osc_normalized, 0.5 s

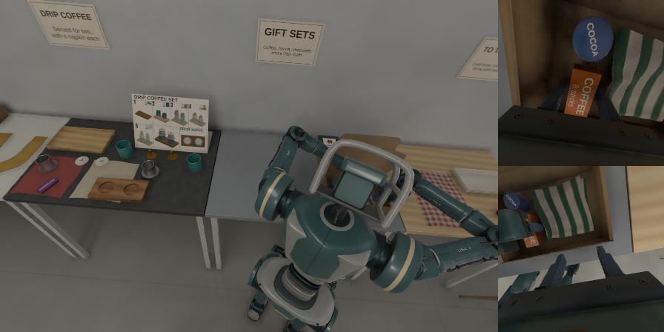R 430 -159 144, 18 11 -98, 50 -86 0, 59. L 425 10 28, 0 0 -100, 50 -87 0, 56. Base. Camera -460 39 1058, 58 33 -75, 55 -84 5

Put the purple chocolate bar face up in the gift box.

[0.000, 0.000, 0.000, 0.000, 0.000, 0.000, -0.07, -0.005, 0.009, 0.245, 0.000, 0.000, 0.000, -0.04, 0.000, 0.000, 0.000]
